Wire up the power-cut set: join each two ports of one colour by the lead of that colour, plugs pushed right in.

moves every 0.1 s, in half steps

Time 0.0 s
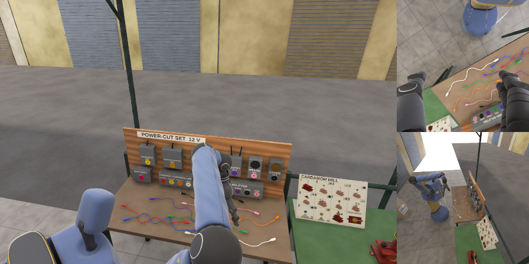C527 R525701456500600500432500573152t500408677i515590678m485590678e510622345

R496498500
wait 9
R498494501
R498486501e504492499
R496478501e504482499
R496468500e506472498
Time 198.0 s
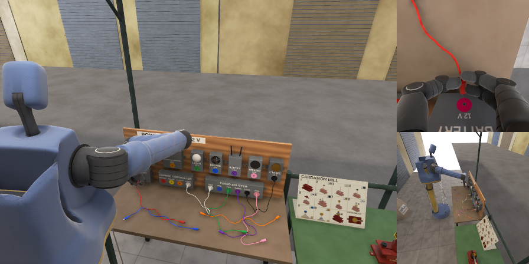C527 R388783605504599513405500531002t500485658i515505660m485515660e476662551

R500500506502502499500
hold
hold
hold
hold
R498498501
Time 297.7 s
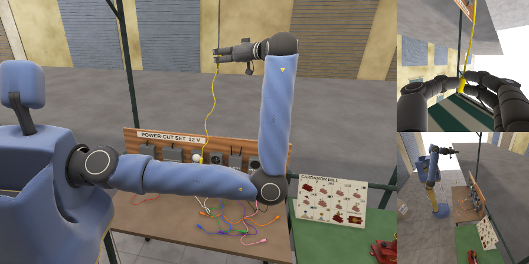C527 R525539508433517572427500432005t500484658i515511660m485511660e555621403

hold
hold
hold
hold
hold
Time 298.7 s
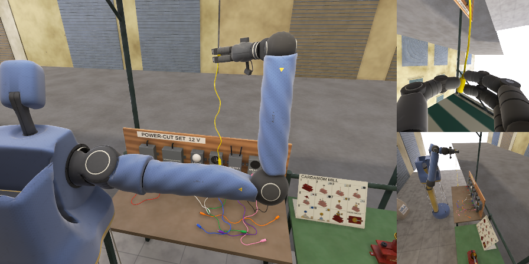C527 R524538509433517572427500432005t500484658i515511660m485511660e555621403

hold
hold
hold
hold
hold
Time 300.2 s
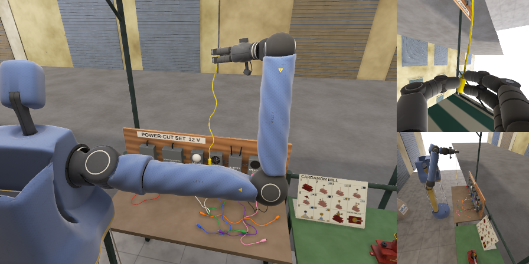C527 R523539509433517572427500432005t500484658i515511660m485511660e555622402

R471508503497498497500e495498476
R461514505497498497500
R451518507497498497500
R441522508496496495500
R434528511496496495500
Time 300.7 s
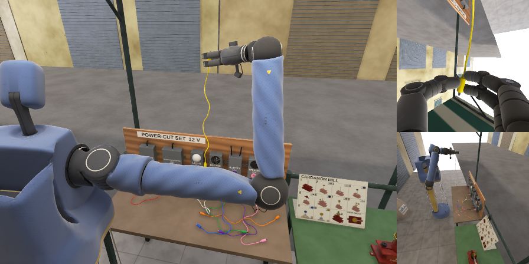C527 R512544511432522570428500430005t500484658i515511660m485511660e554622399

R426532514496494495500
R420536515493494494500
R410540517493494492500
R402544520493494492500
R401548522493492492500e502502506
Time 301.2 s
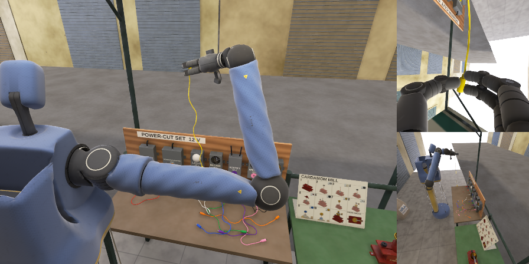C527 R493554516431530566431500427005t500484658i515511660m485511660e554622398

R403550526492492490500e505496517
R402550530492492490500e505490524
R404550534492492490500
R407550537492492490500
R407550541492492490500
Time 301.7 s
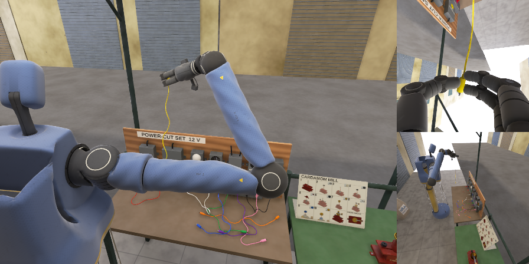C527 R465570525430542558437500423005t500484658i515511660m485511660e556617408

R406550546494494490500
R405550549494494490500
R402548552492492490500
R399548555492492490500
R393550556494494490500e495460595
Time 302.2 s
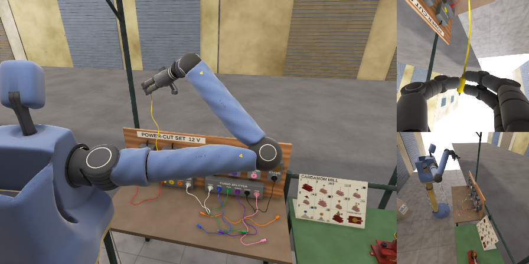C527 R440584540430552549442500418005t500484658i515511660m485511660e557607432

R387552556494494490500e489456601
R381552554494494490500
R379556553494496490500
R377558549496498489500
R380560546495498487500e455462630
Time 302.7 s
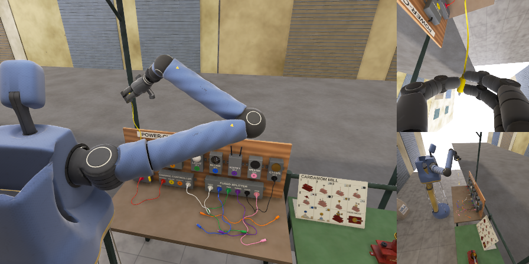C527 R409600555434562542446500416005t500484658i515511660m485511660e549594468

R384566538493500488500e445462625
R390572533492502486500e437468624
R397580528492504486500e432474620
R408584524492508486500e428478611
R423590518492512486500e426486601
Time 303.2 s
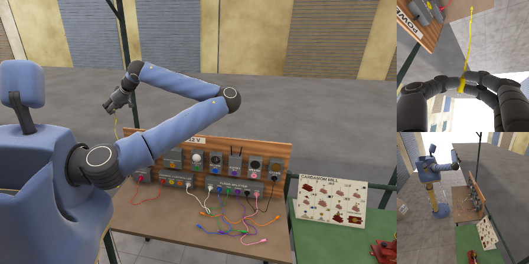C527 R381621564443573538445500417005t500484658i515511660m485511660e530584503

R439596514491516484500e430486588
R457600511490520485500e434480572
R471598509490522485500e443486562
R486562503494516490500e465498537
R496522500e491504510
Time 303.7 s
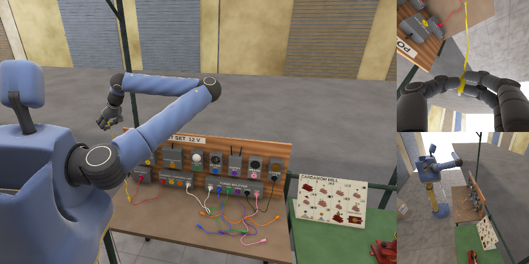C527 R371647568458582538433500426005t500484658i515511660m485511660e513580523

hold
hold
hold
hold
R494498500
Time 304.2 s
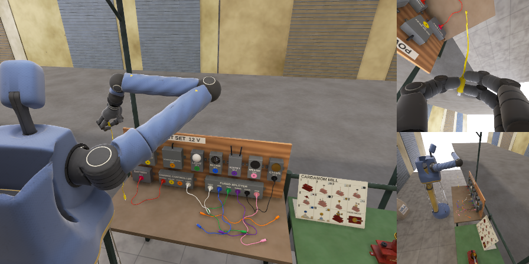C527 R372647568459582539432500427005t500484658i515511660m485511660e512579523

R494498500
hold
hold
hold
R504544500493512494500m500491495
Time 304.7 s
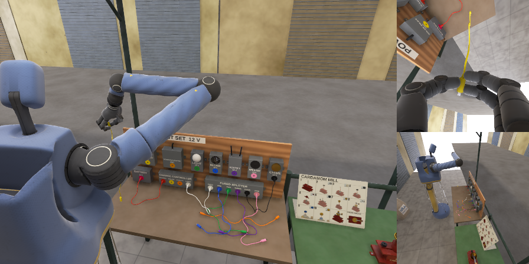C527 R371647568459582539432500427005t500484658i515511660m485511660e512579523

R512590504487526490500
R521608504487534488500e470510533
R536606503487538488500e475486519
R554600500486540491500e488498509
R563598496486542491500e491492506
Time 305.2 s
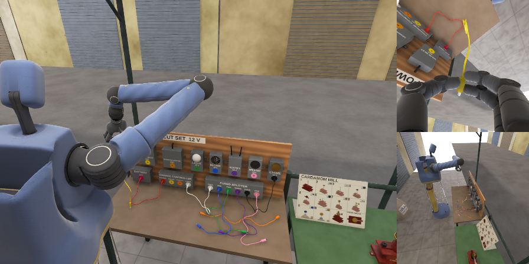C527 R379671570476590537415499447005t500484658i515511660m485511660e504580531

R574596496484544493500e500504500
R579594499485546495500e514530499
R582594495486546497500e521534494
R585592492486546497500e521516487
R587590487484546498500e532530483
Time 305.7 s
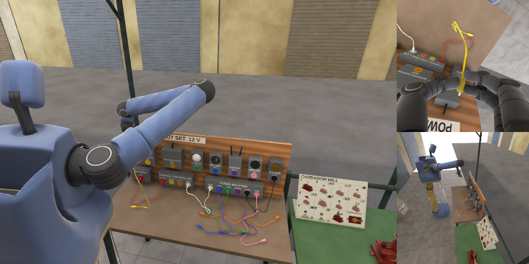C527 R403701569495595529400497491005t500484658i515511660m485511660e507584530

R588590482485546500500e545554478
R590590477486546501500e554564468
R589590475486546503500e557566460
R578580473488542503500e555558459
R563568475491536504500
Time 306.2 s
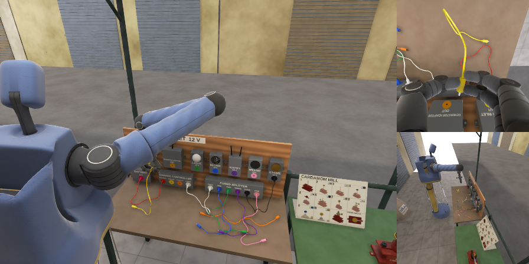C527 R427726564502599516406496533005t500484658i515511660m485511660e520599522

R559568474491536504500e549570457
R567576473490540506500
R574588470488544509500
R577592471488544509500
R574590475491544510500e549558433
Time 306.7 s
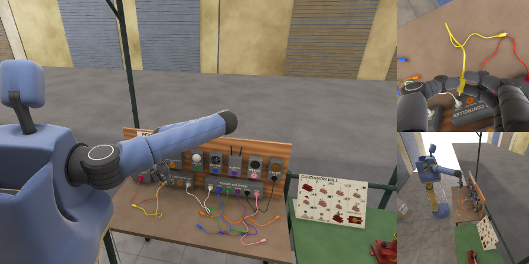C527 R447748556499600505425496566005t500484658i515511660m485511660e533617508

R567586478494542511500
R559584481496538510500
R553582487495534509500e528544450
R548578492497532508500e520536460
R542570496499528507500
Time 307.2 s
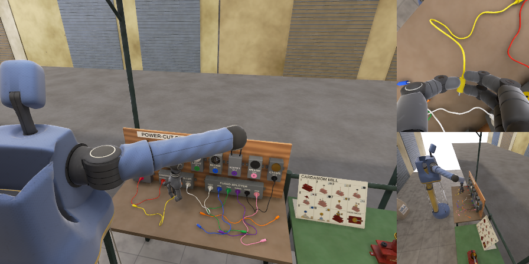C527 R463772553491600500453496588005t500484658i515511660m485511660e541629494

R536562494499522507500
R531552496500518506500
R523546499500516504500
R517538500500512504500
R511530500501508502500
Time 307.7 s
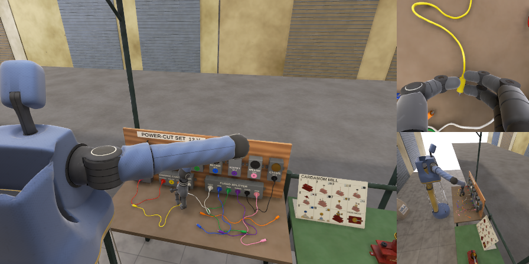C527 R471787552486599500469495595005t500484658i515511660m485511660e543637489

R506522500503506501500e499510498
R501516497
R499510498
R497506499
hold
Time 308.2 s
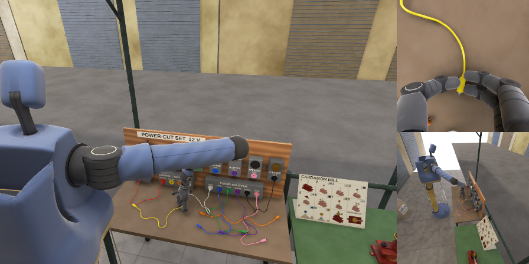C527 R472792552485599501471494596005t500484658i515511660m485511660e543639489

hold
hold
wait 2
R501496497
hold
hold
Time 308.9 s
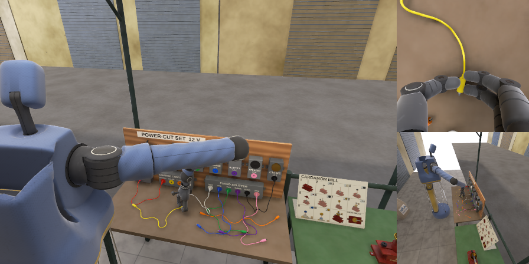C527 R473792552485599501471494596005t500484658i515511660m485511660e543639488

R499496498
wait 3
R497500499
R497504499
R497506499
R497506499
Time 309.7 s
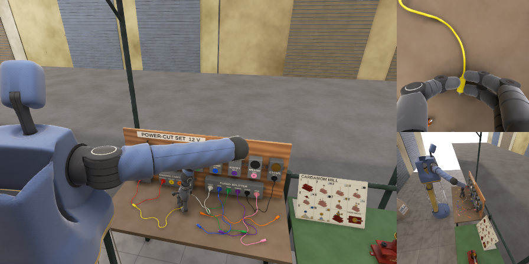C527 R473793552485599501471494596005t500484658i515511660m485511660e543639489

R497506497
R497508497
R497508499
R497508499
R497496499
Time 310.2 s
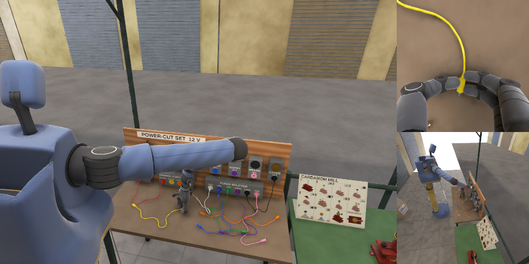C527 R473795552485599501471494596005t500484658i515511660m485511660e542641489

hold
R499498498
hold
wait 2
Rt500507497i500493496m500492495
Rt500503499i500497498m500497498
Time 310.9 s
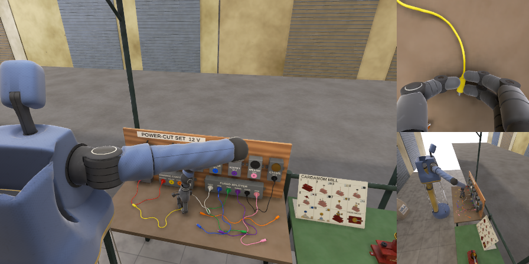C527 R473795552485599502471494596005t500483658i515511660m485511660e542641489

Rt500499500i500501500m500501500
Rt500498500i500502500m500502500
Rt500497500i500503500m500503500
Rt500496500i500505500m500504500
Rt500490500i500512500m500513500
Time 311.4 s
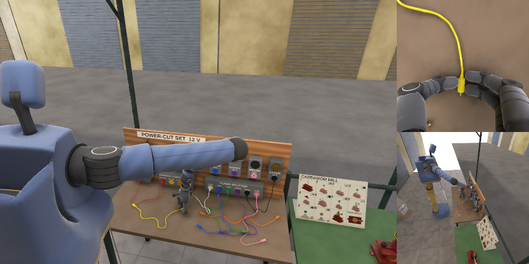C527 R473795552485599501471494596012t500480658i515514660m485514660e542641489

Rt500484500i500518500m500516499
Rt500487500i500516500m500520499
Rt500494500m500511500
Rt500498501m500504501
hold
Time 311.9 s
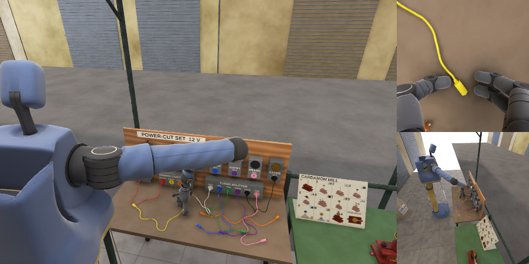C527 R473795552485599501471494596045t500465658i515532660m485534660e542641489

hold
Rt500501500m500499500
hold
R497490499
R497480499t500501500i500499500m500498500
R497470499501500491500t500501500
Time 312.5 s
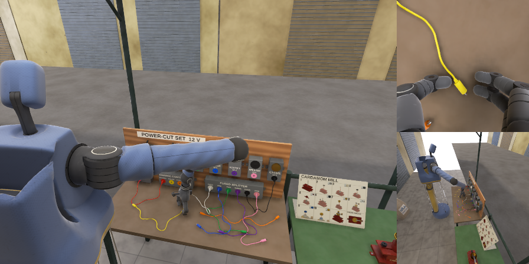C527 R473793552485599502471494596044t500466659i515532660m485533660e543640488

R497468497502500482500t500503500i500497500m500497500
R493474499502502473500i500499499m500499499
R493482499502502467500i500498500m500498500
R494488500501500470500e467498563
R496490500502500478500t500504498i500496499m500496499e471496550
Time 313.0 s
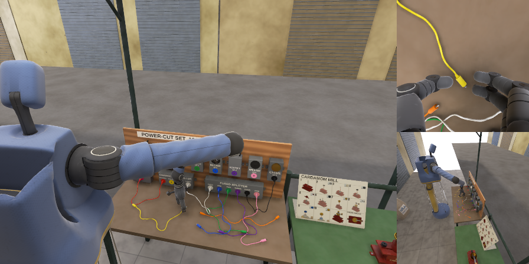C527 R472788552507600503471499596038t500469659i515530660m485530660e538638499

R497492499501500487500t500500499i500499500m500499500
Rt500503499i500498499m500498499
Rt500499501i500500501m500501500
hold
Rm500501501
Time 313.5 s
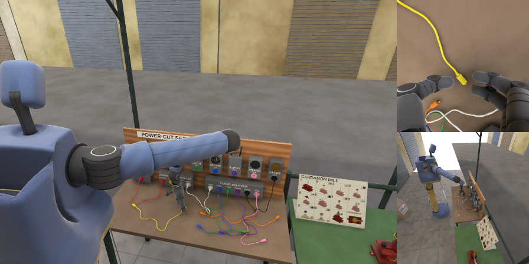C527 R473787552513599504471500596035t500471658i515528660m485528659e535637503

hold
hold
hold
R499474496500492500500m500499500
R500456496500484500500t500501500
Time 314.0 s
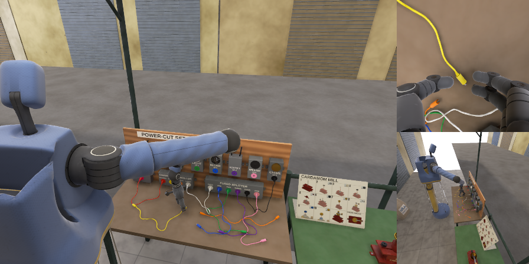C527 R473786552513599504469500595036t500470658i515528660m485529660e536637502

R504468494500468500500t500503499i500498499m500498499
R505492491499452498500t500503500i500497500m500497500
R507508491500448500500t500502499i500498499m500498499
R506514493500450500500t500504499i500496499m500496499e520522460
R506526493500464500500t500499500i500499500m500499500
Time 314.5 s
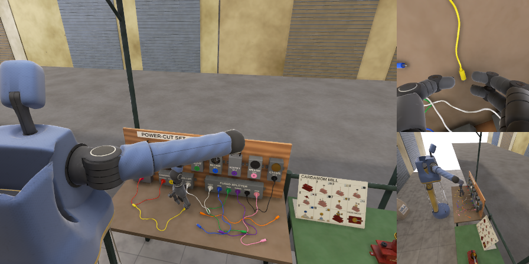C527 R474784551511599508434501575029t500474657i515526659m485526659e540636495

R502532495500482500500t500502500i500497500m500497500
R497520499502494499500t500498501i500501501m500501501
R496504500t500499501
hold
hold
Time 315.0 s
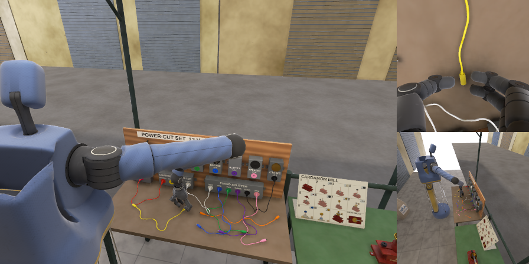C527 R475789550510599510428500570030t500473658i515525660m485525660e540639494

hold
hold
R506500510500492500500t500501500i500499500m500499500
R515502522500484500500i500499500m500499500
R523504532500480500500t500503499i500498499m500498499
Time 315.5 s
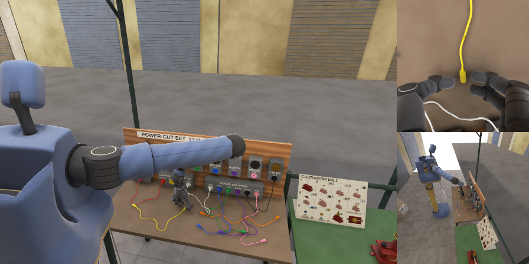C527 R477789553509599510424500565029t500474659i515525660m485525660e540639494

R525506535500478500500t500501500i500499500m500499500
R519510527500484500500t500502499i500498499m500498499
R508512514501492502500t500504499i500497499m500497499
R501506504500496500500t500499500i500501500m500501500
Rt500499501i500501501m500501501
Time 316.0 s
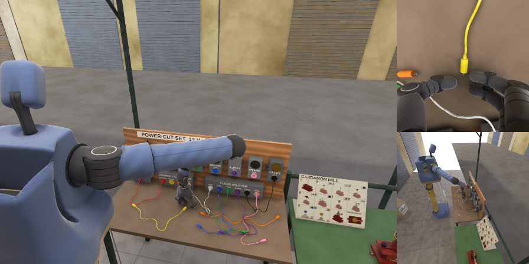C527 R481792559507599511417500556023t500477657i515522659m485522659e540640494

Ri500501501m500501501
hold
R497498499
R497500499
R497502499
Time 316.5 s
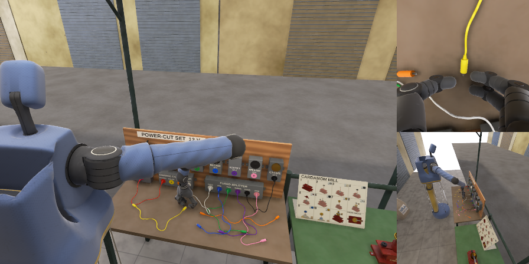C527 R481793559508599511417500556026t500475659i515523660m485524660e540640494

R497504499e499502503
R497506499e499502503
R499508498e499502503
R499510496
R499508498
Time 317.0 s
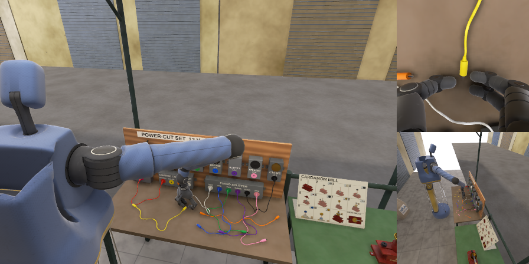C527 R481795559508599511417500556025t500475659i515523659m485524660e539640495

R499496498
hold
hold
hold
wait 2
R495498493
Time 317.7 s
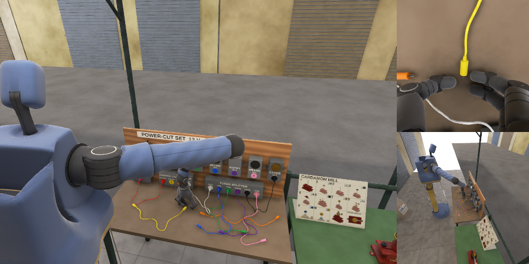C527 R481795559508599511417500556026t500475659i515523660m485524660e539640495

R490498487
R488496481
R485496478502500499500i500501501
R484498476
R484498476
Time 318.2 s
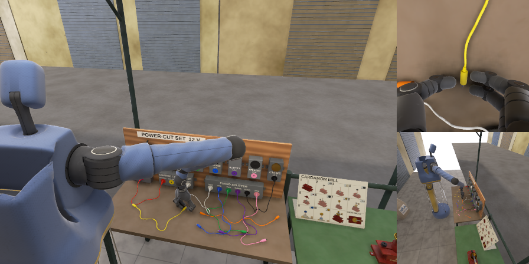C527 R478795554508599512417500556026t500475659i515523660m485524660e540641493

R484498476
R482498477
R486498482
R490498487
R494498491
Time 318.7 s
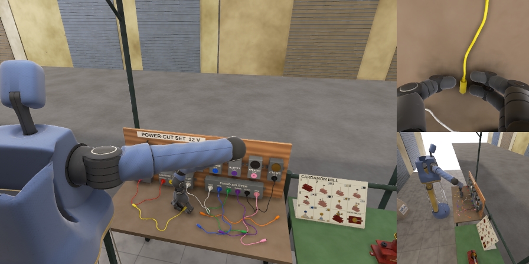C527 R475795549508599512417500556026t500475659i515523660m485524660e541642492

hold
hold
R497498499t500504500i500496500m500496500
Rt500505500i500495500m500495500
R497498499502502499500i500495500m500495500
Rt500503500i500495500m500495500
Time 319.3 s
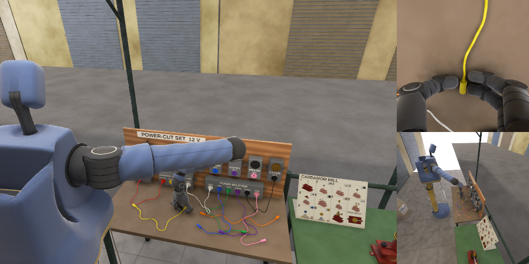C527 R475795549508599512417500556017t500480659i515519660m485519660e541642492

R499498498500500500500t500503500i500495500m500495500
Rt500503500i500495500m500495500
Rt500504500i500495500m500495500
Rt500504500i500496500m500495500
Rt500499500i500496501m500500499
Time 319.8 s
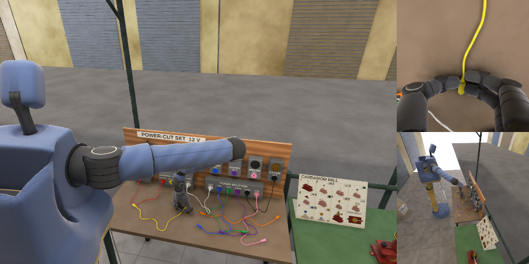C527 R475795549508599512417500556007t500484659i515512660m485513661e541642492

Ri500495500m500501499
Ri500495500
Ri500495500
Ri500495500
Rt500502500i500498500
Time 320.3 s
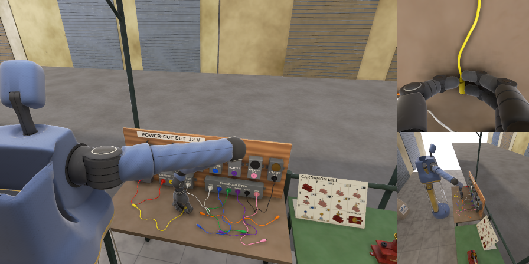C527 R475795549508599512417500556006t500481659i515506660m485514660e541642492

Rt500505498i500498498m500497499
Rt500509496i500496497m500495498
Rt500509496i500495497m500493498
Rt500505498i500497498m500495498
Rt500505498i500496498
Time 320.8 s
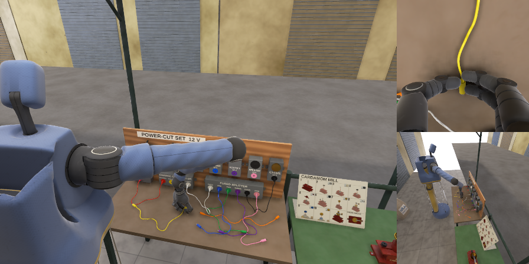C527 R475795549508599512417500556003t500484658i515506660m485514661e541642492

Rt500506497i500495497m500494497
hold
hold
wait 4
R496468500e505482496
R491438504500498500500e510468492
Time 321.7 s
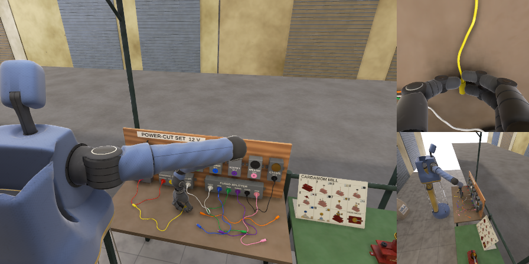C527 R475791549508599512417500556003t500485658i515506660m485514661e541641492

R474416521500494500500t500505498i500496498e503458507
R453410538500490500500t500506497i500495497e488462530
R430424562500484500500t500507497i500494497m500493497e467470563
R416452576499480498500t500508496m500492496e452484586
R412484580499478498500t500507497m500493497e441498595
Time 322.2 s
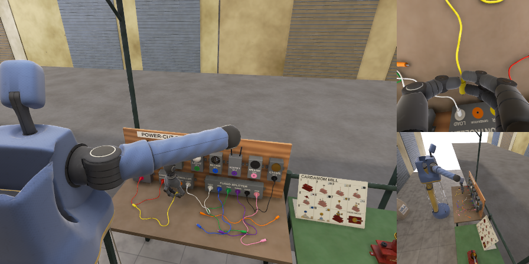C527 R459774564506599513410499544003t500485658i515506660m485515661e535632504

R413510580500478500500t500504498i500496498m500495498e436516588
R430524578501482502500e441522573
R453528571501486502500e449522557
R475524562500490500500t500505497i500495497m500494497
R490518551502492499500t500506497i500494497m500493497
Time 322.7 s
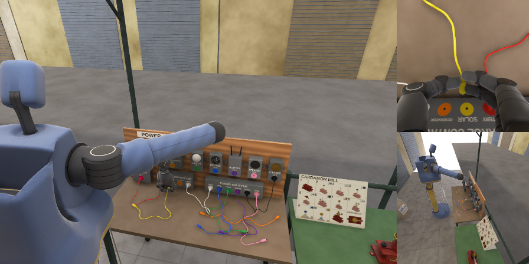C527 R446780582504599513405499532003t500485659i515506661m485515661e520636523

R499514546503494501500t500507496i500494496m500492496
R503510540t500508496i500493496
R503504525t500506497i500495497m500494497
Rt500504498i500496498m500495497
hold
